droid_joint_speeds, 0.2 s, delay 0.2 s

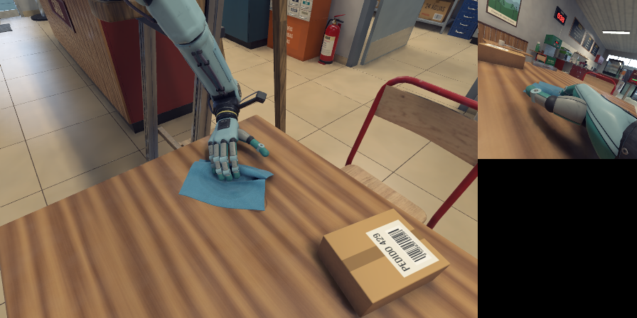R joints -77 83 30 115 32 -99 3, 197 506 729, 15 59 -80, 71 50 50, 40, tips 92 48 93, 22 98 125, 5 108 125, -11 112 120, -28 99 105. Torso joints 675. Camera 512 894 1213, -47 -58 -67, -78 62 1

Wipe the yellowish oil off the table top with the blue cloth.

[0.24, -0.07, -0.15, -0.25, -0.08, 0.31, -0.06, 0.60, 0.000, -0.006, 0.000, 0.000, 0.000, 0.000, 0.000, 0.000, 0.000, 0.000, 0.000, 0.000, 0.000, 0.000, 0.000, 0.000]
